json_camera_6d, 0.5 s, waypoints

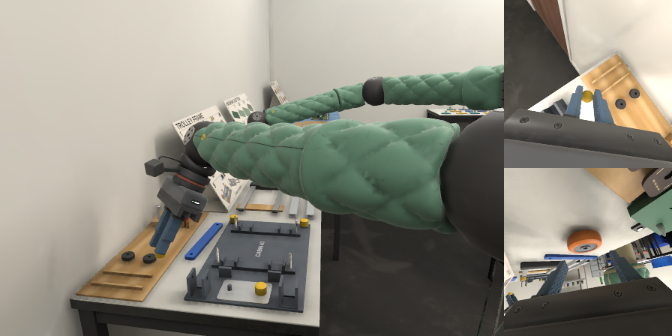R 117 -27 1351, 45 79 -43, 83 -19 53, 78. L -174 143 653, -43 90 -2, -53 -24 81, 21. Base. Camera 1218, -3 -96 -29
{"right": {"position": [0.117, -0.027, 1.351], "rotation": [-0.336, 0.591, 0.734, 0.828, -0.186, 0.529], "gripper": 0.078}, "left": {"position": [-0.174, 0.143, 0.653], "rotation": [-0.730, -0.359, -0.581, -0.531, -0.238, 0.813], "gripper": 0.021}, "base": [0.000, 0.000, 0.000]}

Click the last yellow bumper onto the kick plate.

{"right": {"position": [0.117, -0.027, 1.352], "rotation": [-0.336, 0.590, 0.734, 0.828, -0.186, 0.529], "gripper": 0.078}, "left": {"position": [-0.049, 0.166, 0.639], "rotation": [-0.345, -0.274, -0.898, -0.921, -0.086, 0.380], "gripper": 0.000}, "base": [0.000, 0.000, 0.000]}
